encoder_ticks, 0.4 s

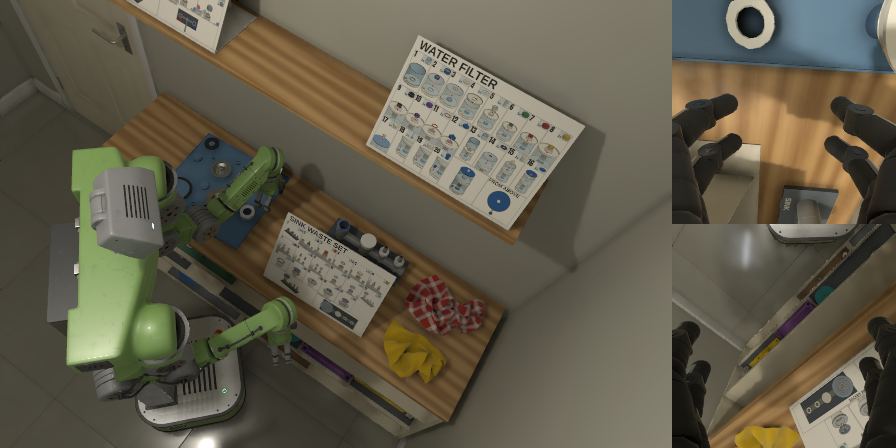R joints -11 -54 95 78 105 164 27, 363 -140 201, 0 0 -100, 0 100 0, 126, tips 18 -74 147, 18 74 147, -18 74 147, -18 -74 147. L joints 31 -13 56 75 110 160 -50, 418 400 135, 1 0 -100, 63 78 1, 72, tips 19 44 146, 18 -44 146, -18 -44 146, -18 44 146. Torso joints 775. Base. Camera 274 -549 1775, 19 43 -88, 97 -20 12
1918,1430,3128,2934,3245,3919,2351,126,18,-74,147,18,74,147,-18,74,147,-18,-74,147,2402,1900,2680,2900,3300,3864,1479,72,19,44,146,18,-44,146,-18,-44,146,-18,44,146,775,0,0,2048

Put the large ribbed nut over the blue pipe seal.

1918,1431,3128,2933,3245,3919,2351,126,18,-74,147,18,74,147,-18,74,147,-18,-74,147,2481,1868,2475,3082,3414,3729,1667,72,19,44,146,18,-44,146,-18,-44,146,-18,43,146,775,0,0,2048
